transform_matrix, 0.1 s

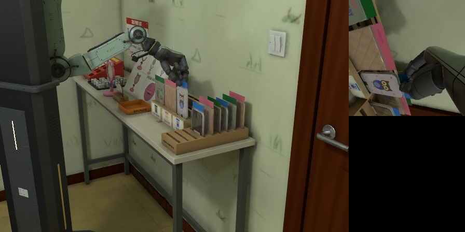R 354 -397 1060, -25 -57 -78, 91 -41 0, 0, tips 23 49 148, 30 65 149, 11 62 150, -13 45 73. Base. Camera -1076 -1073 1472, 84 42 -34, 44 -90 -1
matrix: 0.320 0.914 -0.251 0.354 0.715 -0.406 -0.569 -0.397 -0.622 0.002 -0.783 1.060; gripper: 0.000; thumb: 0.023 0.049 0.148; index: 0.030 0.065 0.149; middle: 0.011 0.062 0.150; ring: -0.013 0.045 0.073
base: 0.000 0.000 0.000

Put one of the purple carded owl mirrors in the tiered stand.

matrix: 0.320 0.914 -0.251 0.354 0.715 -0.406 -0.569 -0.396 -0.622 0.003 -0.783 1.048; thumb: 0.020 0.077 0.135; index: 0.027 0.053 0.144; middle: 0.007 0.048 0.142; ring: -0.014 0.045 0.073
